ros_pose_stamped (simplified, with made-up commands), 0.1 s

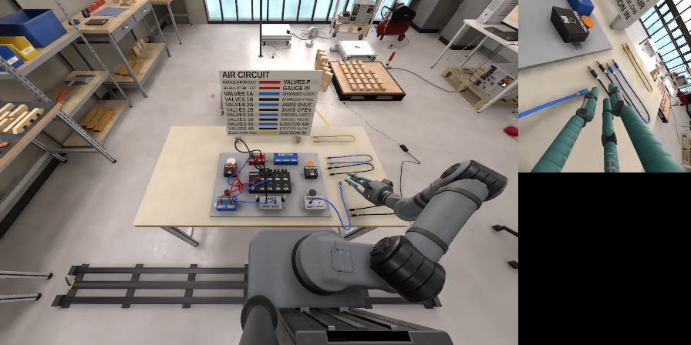R 479 -313 58, 79 26 -55, 53 16 83, 24. Base. Head 0 57. Camera 10 169 841, 54 0 -84, 0 -100 0
pose: {position: {x: 0.4786, y: -0.3130, z: 0.0578}, orientation: {x: 0.521, y: 0.710, z: 0.384, w: 0.277}}
gripper: {position: 0.0240}
base: {forward: 0.0000, left: 0.0000, turn_left: 0.000}
head: {pan: -0.002, tilt: 0.998}

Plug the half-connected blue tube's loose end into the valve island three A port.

pose: {position: {x: 0.4780, y: -0.3124, z: 0.0574}, orientation: {x: 0.525, y: 0.707, z: 0.384, w: 0.277}}
base: {forward: 0.0000, left: -0.0002, turn_left: 0.000}
